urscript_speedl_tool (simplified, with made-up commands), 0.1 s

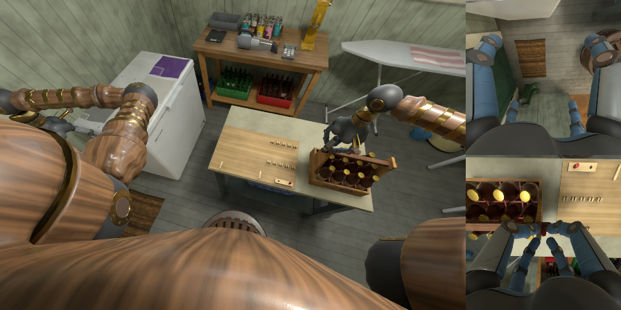R 461 623 371, 1 100 1, -51 0 86, 26, tips 0 -23 178, 23 0 179, 0 23 179, -23 0 179. L -739 647 381, 0 100 -1, 90 0 44, 195, tips 0 110 179, 110 0 179, 0 -110 179, -110 0 179. Base. Camera 883, 0 89 46, 100 0 0

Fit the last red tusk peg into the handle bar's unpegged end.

right: speedl(in_tool([0.074, -0.012, -0.091, 0.00, 0.00, 0.00]), a=5)
right: rq_move(221)
right: set_thumb([0.000, 0.000, 0.000])
right: set_index([0.000, 0.000, 0.000])
right: set_middle([0.000, 0.000, 0.000])
right: set_ring([0.000, 0.000, 0.000])
left: speedl(in_tool([-0.001, 0.004, -0.002, 0.00, 0.00, 0.00]), a=5)
left: rq_move(0)
left: set_thumb([0.000, 0.000, 0.000])
left: set_index([0.000, 0.000, 0.000])
left: set_middle([0.000, 0.000, 0.000])
left: set_ring([0.000, 0.000, 0.000])
set_base([0.000, 0.000, 0.00])
